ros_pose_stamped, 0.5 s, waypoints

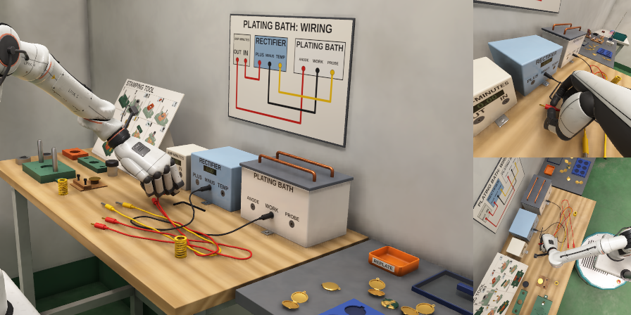R 626 178 820, 37 13 -92, 31 -95 -1, 0, tips 25 53 154, 26 80 156, 9 63 91, -14 60 82, -31 59 74. Base. Camera -134 -1063 1323, 61 75 -26, 78 -63 2
pose: {position: {x: 0.6263, y: 0.1785, z: 0.8199}, orientation: {x: -0.968, y: -0.155, z: -0.196, w: 0.035}}
gripper: {position: 0.0000}
thumb: {thumb_x: 0.0251, thumb_y: 0.0532, thumb_z: 0.1543}
index: {index_x: 0.0259, index_y: 0.0797, index_z: 0.1560}
middle: {middle_x: 0.0092, middle_y: 0.0633, middle_z: 0.0914}
ring: {ring_x: -0.0144, ring_y: 0.0602, ring_z: 0.0815}
little: {little_x: -0.0308, little_y: 0.0588, little_z: 0.0741}
base: {forward: 0.0000, left: 0.0000, turn_left: 0.000}

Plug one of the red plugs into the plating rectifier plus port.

pose: {position: {x: 0.6488, y: 0.1595, z: 0.8459}, orientation: {x: -0.983, y: -0.011, z: -0.181, w: 0.003}}
thumb: {thumb_x: 0.0271, thumb_y: 0.0703, thumb_z: 0.1453}
index: {index_x: 0.0294, index_y: 0.0636, index_z: 0.1470}
middle: {middle_x: 0.0092, middle_y: 0.0641, middle_z: 0.0914}
ring: {ring_x: -0.0144, ring_y: 0.0602, ring_z: 0.0826}
little: {little_x: -0.0306, little_y: 0.0585, little_z: 0.0742}
base: {forward: 0.0008, left: -0.0001, turn_left: 0.000}
